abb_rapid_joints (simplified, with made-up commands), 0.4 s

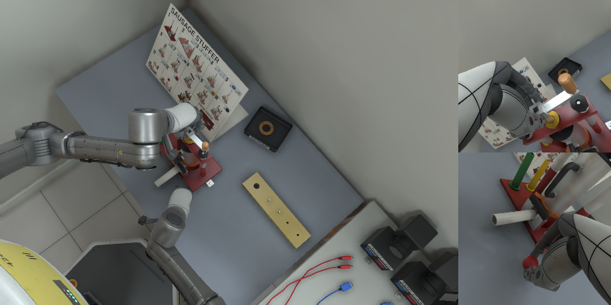R joints 26 26 -85 95 -9 -57 75, 447 0 45, 0 0 -100, 91 42 0, 8, tips 16 34 133, 17 67 135, 7 49 67, -11 46 60. L joints 29 20 -43 115 7 -93 49, 594 80 303, 2 0 -100, -99 10 -2, 17, tips 16 -34 134, 26 -68 135, 6 -67 135, -11 -47 60. Torso joints 911. Base. Camera 324 -217 1340, 27 15 -95, 65 -76 7
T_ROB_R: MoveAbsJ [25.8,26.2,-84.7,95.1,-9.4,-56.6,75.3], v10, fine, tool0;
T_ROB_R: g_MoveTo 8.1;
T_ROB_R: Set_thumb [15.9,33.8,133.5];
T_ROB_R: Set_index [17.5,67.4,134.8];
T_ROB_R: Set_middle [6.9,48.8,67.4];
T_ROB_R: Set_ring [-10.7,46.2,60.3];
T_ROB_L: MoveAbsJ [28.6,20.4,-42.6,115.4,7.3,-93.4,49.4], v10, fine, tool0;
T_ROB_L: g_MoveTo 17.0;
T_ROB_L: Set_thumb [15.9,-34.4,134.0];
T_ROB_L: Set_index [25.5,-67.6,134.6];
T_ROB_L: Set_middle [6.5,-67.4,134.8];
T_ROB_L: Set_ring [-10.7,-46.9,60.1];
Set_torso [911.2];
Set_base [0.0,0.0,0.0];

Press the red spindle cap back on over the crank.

T_ROB_R: g_MoveTo 0.0;
T_ROB_R: Set_thumb [17.9,65.8,119.5];
T_ROB_R: Set_index [22.6,36.0,120.6];
T_ROB_R: Set_middle [6.9,48.5,67.7];
T_ROB_R: Set_ring [-10.7,45.9,60.4];
T_ROB_L: MoveAbsJ [28.2,20.4,-42.8,114.9,6.9,-92.5,49.4], v20, fine, tool0;
T_ROB_L: g_MoveTo 2.4;
T_ROB_L: Set_thumb [16.9,-67.3,120.0];
T_ROB_L: Set_index [23.3,-52.9,129.3];
T_ROB_L: Set_middle [5.5,-49.5,126.8];
T_ROB_L: Set_ring [-10.7,-46.9,60.2];
Set_base [0.1,0.0,0.0];
